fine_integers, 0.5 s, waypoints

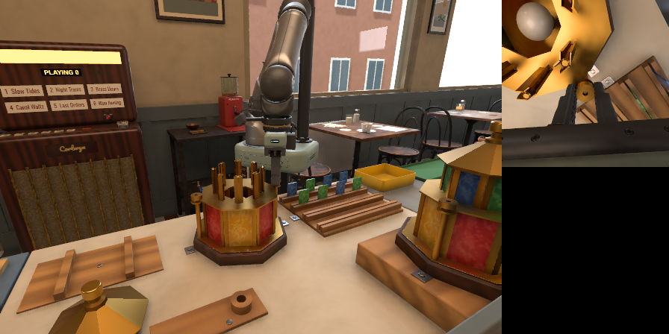R 495 255 129, 0 0 -100, -95 -32 0, 21. Base. Camera 1059 485 362, -84 -45 -32, -47 89 -2
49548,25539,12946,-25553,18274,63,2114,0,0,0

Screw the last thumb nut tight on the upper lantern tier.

49517,25470,12937,-11839,29175,0,0,-3,3,-2
